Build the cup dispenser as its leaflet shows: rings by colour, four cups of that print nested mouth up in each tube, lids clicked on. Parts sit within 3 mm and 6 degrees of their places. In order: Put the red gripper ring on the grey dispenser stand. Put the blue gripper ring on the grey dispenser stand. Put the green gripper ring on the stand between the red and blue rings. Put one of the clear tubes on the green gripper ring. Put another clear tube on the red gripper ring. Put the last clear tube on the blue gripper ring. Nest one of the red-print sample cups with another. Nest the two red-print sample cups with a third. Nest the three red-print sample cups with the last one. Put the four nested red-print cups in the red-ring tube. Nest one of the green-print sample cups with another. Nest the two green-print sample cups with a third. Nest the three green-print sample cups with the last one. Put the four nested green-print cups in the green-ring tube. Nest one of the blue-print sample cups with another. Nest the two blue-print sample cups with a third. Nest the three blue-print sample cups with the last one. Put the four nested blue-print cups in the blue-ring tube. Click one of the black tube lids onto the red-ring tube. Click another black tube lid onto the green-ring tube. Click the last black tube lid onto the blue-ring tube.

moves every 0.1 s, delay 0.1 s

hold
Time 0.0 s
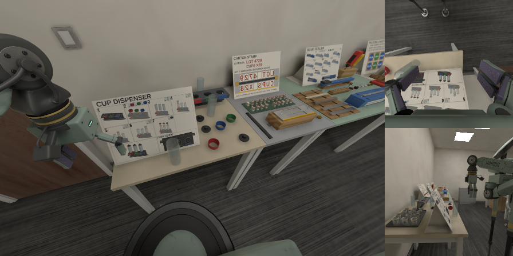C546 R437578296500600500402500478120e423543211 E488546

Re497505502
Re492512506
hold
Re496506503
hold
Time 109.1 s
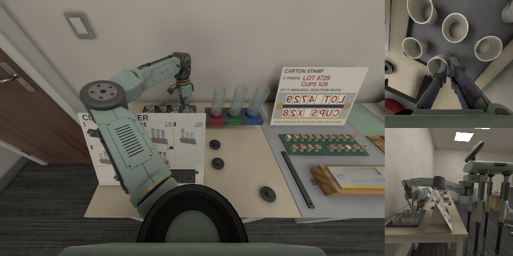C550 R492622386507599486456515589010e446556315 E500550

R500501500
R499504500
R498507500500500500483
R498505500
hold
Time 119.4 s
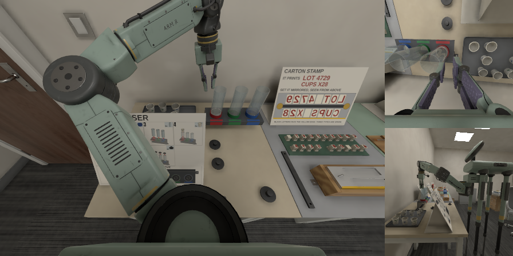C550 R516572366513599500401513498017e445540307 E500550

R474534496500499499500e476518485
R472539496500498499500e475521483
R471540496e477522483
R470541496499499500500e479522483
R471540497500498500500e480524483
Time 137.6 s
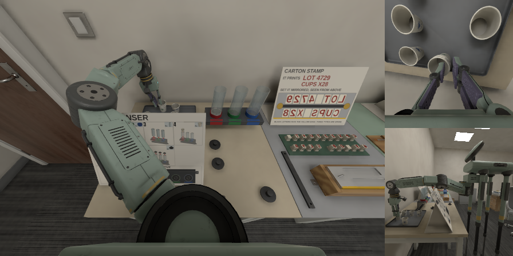C550 R449622400515599501401515492017e441553310 E500550

R499506499
R499502500
hold
hold
hold
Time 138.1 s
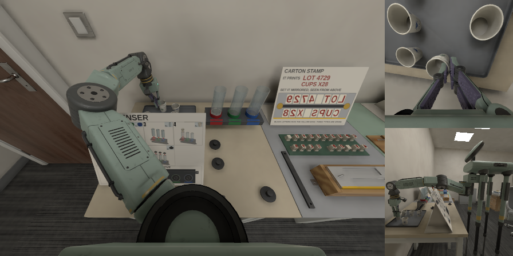C550 R449624400515599501401515492005e440554310 E500550

hold
hold
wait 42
R501498500
R502489499
R506478498
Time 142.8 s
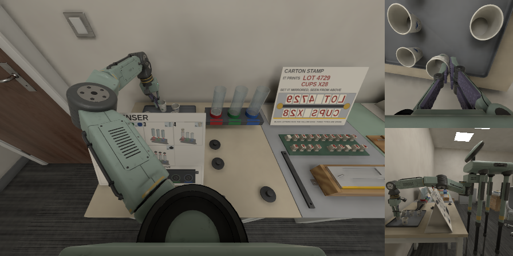C550 R449624400515599501401515492004e441554310 E500550

R515467495
R526462491e500482491
R534460488500501500500e496489491
R536464487e495497494
R538466487e498499498
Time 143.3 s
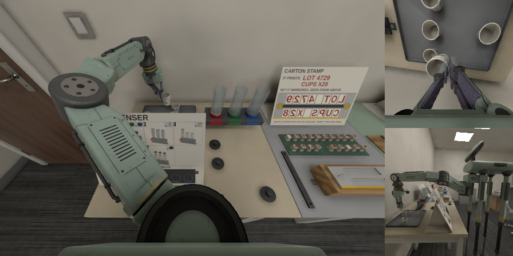C550 R459607397515599501401515493004e440547306 E500550

R540467486499501500500e502496499
R540467486e506490500
R540466486e506494503
R540467486500501499500
R540468487
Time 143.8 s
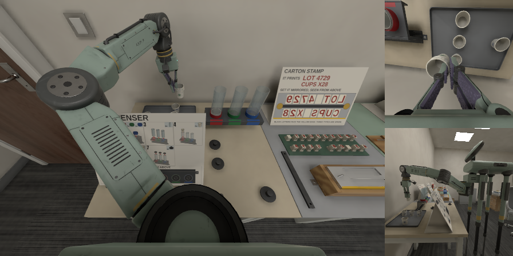C550 R480588390514599501401514494004e441544306 E500550

R540467486499501499500e514489506
R540466486499501500500e515492509
R538468487500501500500
R539468487
R540469486500501500500
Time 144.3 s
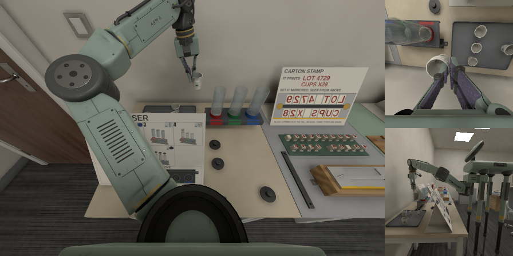C550 R502571382515599501401515496004e448538309 E500550

R539473487e521493511
R542480486499501499500
R547486484499502499500
R549492483
R549497482500501500500e523502514
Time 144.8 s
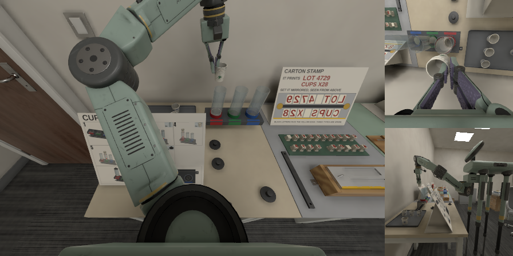C550 R525558375515599500401515498004e460533314 E500550

R543504485e519507514
R533509489
R520511493500501499500
R510511496
R504508498
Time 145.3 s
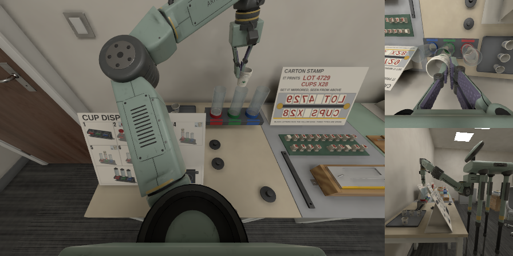C550 R545559368515599500401515499004e468535320 E500550

hold
hold
hold
hold
R500509501500500502500
R501518501
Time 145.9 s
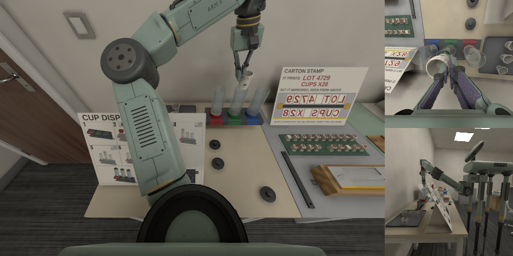C550 R546562367515599500401515499004e468536320 E500550

R501522501500500502500
R500520500e495506501
R500516499
R500511500
R500505500
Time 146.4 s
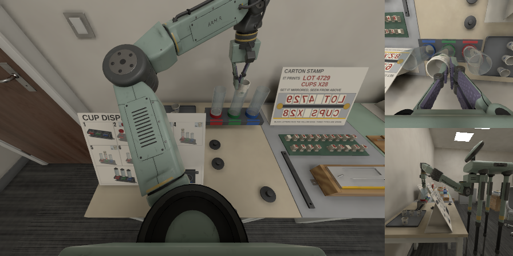C550 R547572367512599500401512499004e467539322 E500550

R500502500
hold
hold
R500500500500500500513
hold
hold
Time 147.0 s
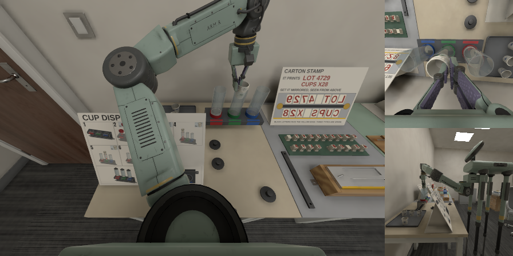C550 R547573368513599500401513499004e466540322 E500550

hold
hold
hold
hold
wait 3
R494494500
